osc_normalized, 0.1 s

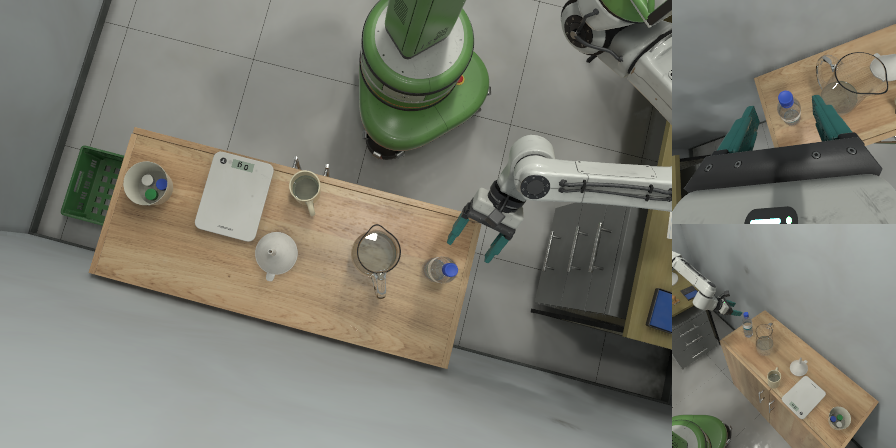R 585 -389 297, 41 -62 -67, -83 -55 0, 75. Camera 486 -654 1302, -8 4 -100, 50 86 0

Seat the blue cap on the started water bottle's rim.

done
